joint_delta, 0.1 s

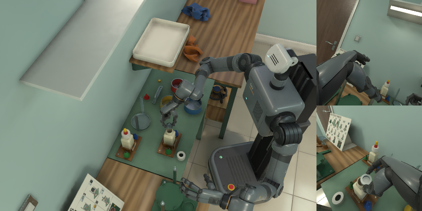R joints 31 45 -35 126 36 -77 80, 553 -62 176, 0 47 -88, 99 -13 -7, 18, tips 16 23 123, 26 69 124, 6 45 63, -13 42 57. L joints 7 25 38 124 86 -72 30, 525 331 338, 32 -89 -31, -91 -20 -36, 96, tips 17 13 122, 29 -106 124, 6 -107 125, -18 -107 121. Torso joints 592. Base. Camera 733 793 1564, -9 -58 -81, -98 19 -3

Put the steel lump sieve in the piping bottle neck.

R512482485486493497508485t502511498i499490497m500500500r500499500 L500500500501500500501500 B500500500
